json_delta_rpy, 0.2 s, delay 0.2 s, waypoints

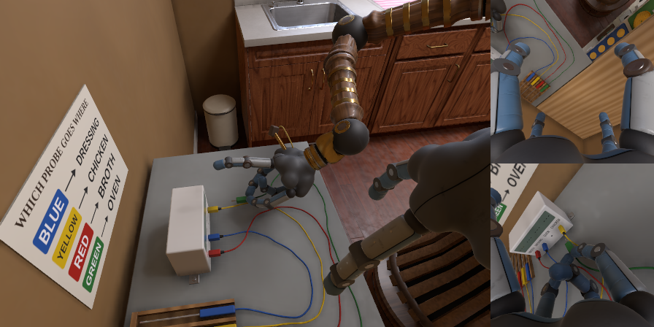R 802 -150 931, 81 -7 -59, -59 5 -81, 96, tips 0 -142 158, 9 0 175, 0 -26 114, -10 0 175. L 659 197 1189, 1 -1 -100, -100 2 -1, 195, tips 0 110 179, 110 0 179, 0 -110 179, -110 0 179. Camera 875 302 1505, -10 -70 -70, -98 19 -5

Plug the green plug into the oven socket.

{"right": {"position": {"x": 11.2, "y": 39.8, "z": -3.9}, "rotation": {"roll": -0.2, "pitch": -0.1, "yaw": 0.6}, "thumb": {"thumb_x": 0.0, "thumb_y": -0.1, "thumb_z": -0.1}, "index": {"index_x": -14.0, "index_y": 0.0, "index_z": -9.1}, "middle": {"middle_x": 0.0, "middle_y": 0.1, "middle_z": 0.0}, "ring": {"ring_x": 14.0, "ring_y": -0.1, "ring_z": -9.0}}, "left": {"position": {"x": -0.2, "y": -0.2, "z": 0.1}, "rotation": {"roll": -0.1, "pitch": -0.1, "yaw": 0.0}}}
